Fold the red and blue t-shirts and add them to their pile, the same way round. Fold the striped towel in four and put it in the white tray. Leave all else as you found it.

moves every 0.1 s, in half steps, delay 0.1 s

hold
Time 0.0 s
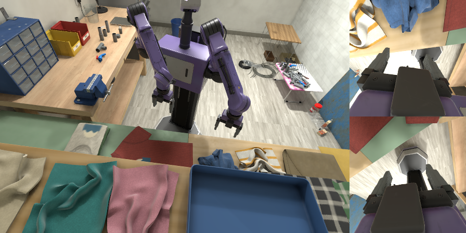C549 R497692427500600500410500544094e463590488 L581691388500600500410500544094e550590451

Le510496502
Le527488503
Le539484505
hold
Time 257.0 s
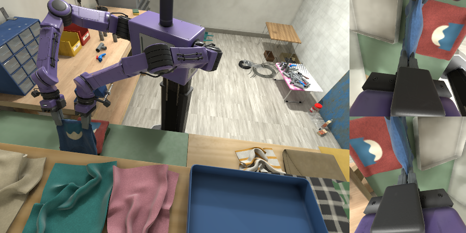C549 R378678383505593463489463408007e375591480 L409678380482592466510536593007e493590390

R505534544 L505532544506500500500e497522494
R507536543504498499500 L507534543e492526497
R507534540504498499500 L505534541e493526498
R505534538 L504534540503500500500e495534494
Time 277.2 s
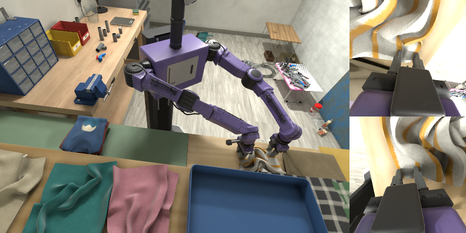C549 R609726373513599502518500402033e526645396 L655726378501600499495501600032e621653452

hold
R500508500500500500494 L501510501501500501494
hold
R500508500501500501495 L501508501503500500494
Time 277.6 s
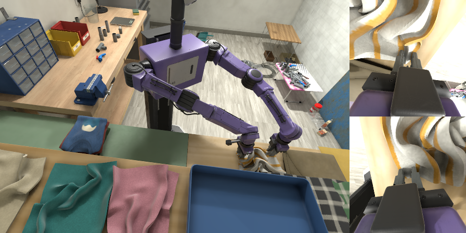C549 R609726373514599502518500402022e526644395 L654726378500600500495501600022e621653452

hold
R501508499503500500494 L501510501501500501495
hold
R500508500500500500496 L501510501501500501496
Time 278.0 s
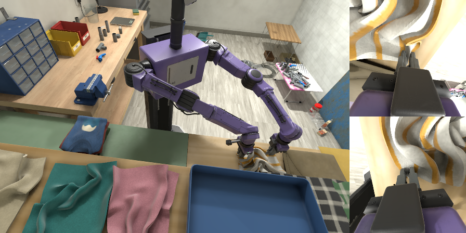C549 R609726373514599503518500402012e526645396 L654726378500600500495500600012e620653452

R501510501500500500500
R501508501500500500497 L501508501501500499497
hold
hold
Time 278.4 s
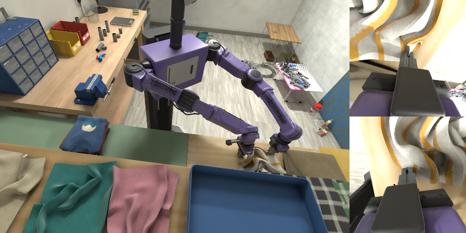C549 R609726373514599502518500402005e526644395 L654726377500600500495500600005e620653452

R500510500 L501510501
L501510501501500501500
R501510501501500501490 L501508501501500501490
hold
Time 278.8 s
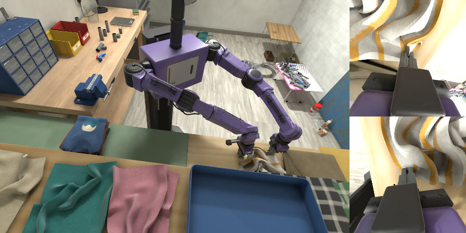C549 R609726373514599502518500402004e526645395 L654726377500600500495500600005e620653452

L501510501
hold
R501508501501500499500
hold
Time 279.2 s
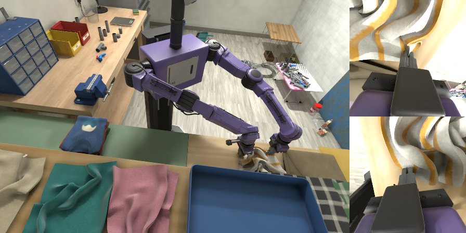C549 R609726373513599502518500402004e526645396 L654726377500600500495500600005e620653452

L501508501
hold
hold
R499502501500502500500 L500502500
R497494500501506499500 L499494499501498499500
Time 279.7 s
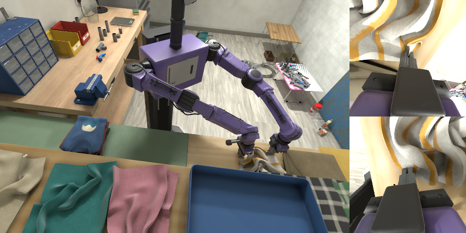C549 R609726373514599503518500402004e526645395 L654726377500600500496500600005e620653452

R493482501503510497500 L496482498500498497500
R486468502503512497500e482448465 L494466497500498494500
R481454503503512497500 L490454498500498494500
R479446503503512497500 L489446499500496494500
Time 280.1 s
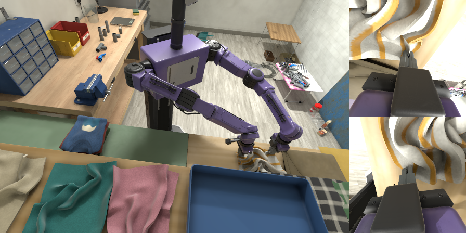C549 R608722373515599503512501401004e523636390 L654722377502600500494500600004e623650454

R477442502503508497500 L489442499499496496500
R473438500500504497500 L487438501497496497500
R466430498497500497500 L487430504494494497500e525470531
R459422497496498498500 L486422505493494498500e525466534
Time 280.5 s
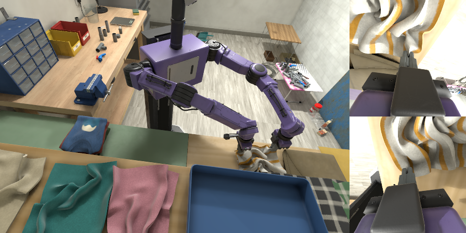C549 R604712374518598502508501400004e518622386 L652712377505600499492501600004e626644458

R455414495496496498500 L485414508493494498500e523464534
R452408495496494498500 L484408509493494498500e523462534
R451406493496494498500 L483406511493494498500
R449406492496494498500 L481408512492494497500
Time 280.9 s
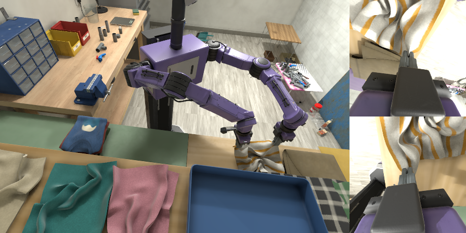C549 R597699373519598500510498401004e511611384 L650699378507600496489505599004e629639462

R449406495494494500500 L478406512492494497500
R451406496494494500500 L477408513493492498500
R452408498493492498500e436444504 L474410516493490498500e509464530
R453410496493490498500 L472412517492490500500e507464529
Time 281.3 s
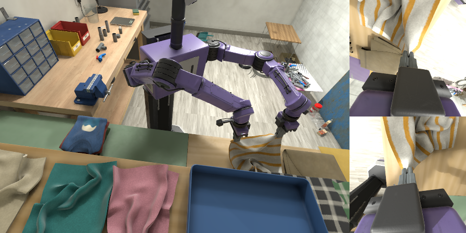C549 R589683372521598498513495401004e501598384 L646683380509599491486510598004e632632468

R455412498492488500500 L469412520492490500500e507468531
R453412499492488500500 L466412523492490500500
R453412499490490501500 L462412527492488500500
R453412499490490501500 L459412529492488500500
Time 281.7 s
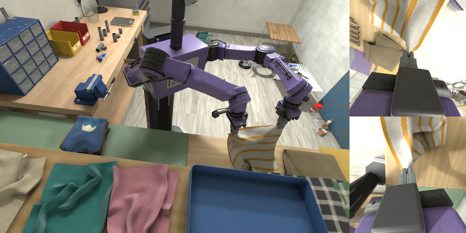C549 R581668372522597495519490402004e489589385 L641668383510599487480515597004e633626474

R455412501490490501500 L458412531492488500500
R456414502492488500500 L458414531492488500500e499464531
R457414501490488498500 L458416531492488500500e497466530
R457416501490488498500 L456416532492488500500e496466528
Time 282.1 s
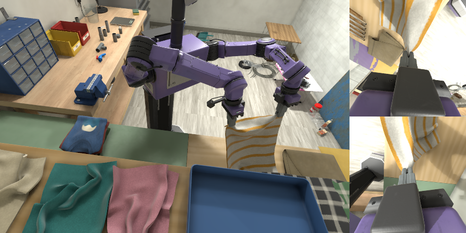C549 R573653372523597490525485404004e479582388 L634653388512598482474521594004e633619480

R457416501489488499500 L456416532492488500500e493464528
R457418504486488502500 L456418532490488501500
R459420505484488504500 L457418533489488499500
R460420507484488504500 L457420536489488499500
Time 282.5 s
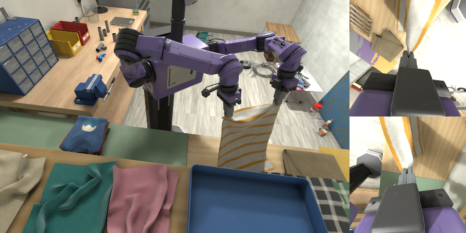C549 R565637372525596485532477408004e467577392 L626637394514596477466527590004e632611486

R461422508484488504500e461488514 L456420538489486499500
R463422507486490502500e462498500 L454422539490486501500
R466428507486490502500e466506490 L454426536490488501500
R470434506486490502500e472508487 L459436532491490502500
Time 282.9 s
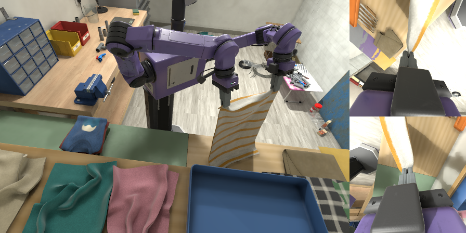C549 R558623373525594478539469413004e461576393 L618623401517594471460533585004e630604491

R476448506489492502500e479508489 L468448527493492501500
R483462505491494502500e486506494 L476460522494492500500
R490478504e493504495
Re496502498 L494490505
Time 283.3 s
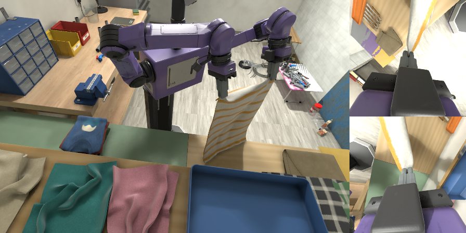C549 R555615374525593473542465417004e458577392 L613615405518593468456536582004e628601493

hold
hold
R500500500 L500500500499500501500
hold
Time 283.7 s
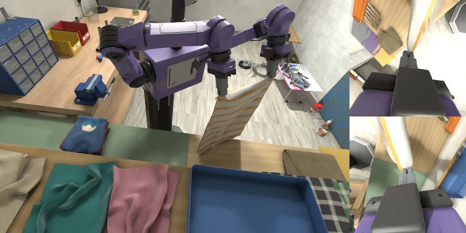C549 R554614374525593473543464417004e458577392 L612614406518593468455537581004e628600494

hold
hold
hold
hold
